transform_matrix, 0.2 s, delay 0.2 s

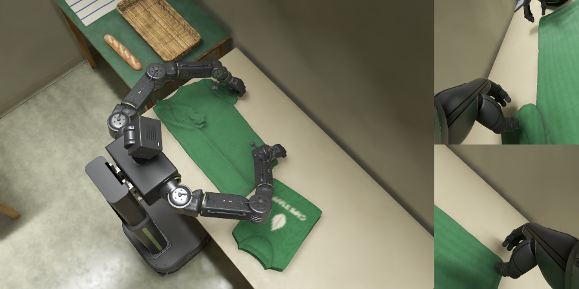R 579 -237 51, 0 0 -100, 100 -8 0, 31, tips 13 17 104, 18 61 105, 4 62 105, -11 63 102, -23 64 92. L 656 137 51, 0 0 -100, -61 79 0, 30, tips 13 -18 104, 18 -60 105, 3 -61 105, -10 -61 103, -23 -63 91. Base. Camera -84 -728 2030, 23 33 -92, 77 -64 -4
right matrix: 0.076 0.997 0.000 0.579 0.997 -0.076 -0.002 -0.237 -0.002 0.000 -1.000 0.051; gripper: 0.031; thumb: 0.013 0.017 0.104; index: 0.018 0.061 0.105; middle: 0.004 0.062 0.105; ring: -0.011 0.063 0.102; little: -0.023 0.064 0.092
left matrix: -0.792 -0.610 -0.001 0.656 -0.610 0.792 0.003 0.137 -0.001 0.003 -1.000 0.051; gripper: 0.030; thumb: 0.013 -0.018 0.104; index: 0.018 -0.060 0.105; middle: 0.003 -0.061 0.105; ring: -0.010 -0.061 0.103; little: -0.023 -0.063 0.091
base: 0.000 0.000 0.000

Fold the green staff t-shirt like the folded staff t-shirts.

right matrix: 0.085 0.996 -0.001 0.579 0.996 -0.085 -0.001 -0.236 -0.002 -0.001 -1.000 0.047; ring: -0.011 0.062 0.102
left matrix: -0.818 -0.575 -0.002 0.658 -0.575 0.818 0.003 0.135 0.000 0.004 -1.000 0.047; middle: 0.003 -0.060 0.105; ring: -0.011 -0.061 0.102
